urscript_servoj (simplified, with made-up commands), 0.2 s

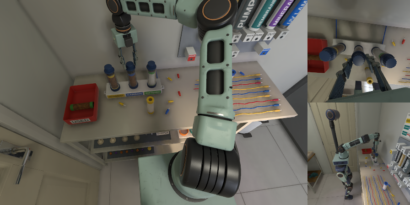R joints 21 63 75 79 -60 82 -148, 580 175 230, -1 0 -100, 36 -93 0, 50. Torso joints 438. Base. Head -8 57. Camera -11 126 741, 54 -7 -84, -13 -99 0
servoj([0.3610, 1.1069, 1.3017, 1.3827, -1.0534, 1.4233, -2.5914])
rq_move(162)
set_torso([0.438])
set_base([0.000, 0.000, 0.0000])
set_head([-0.1314, 0.9942])

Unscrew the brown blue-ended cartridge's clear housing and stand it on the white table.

servoj([0.3460, 1.0583, 1.2315, 1.3850, -0.9866, 1.3754, -2.1481])
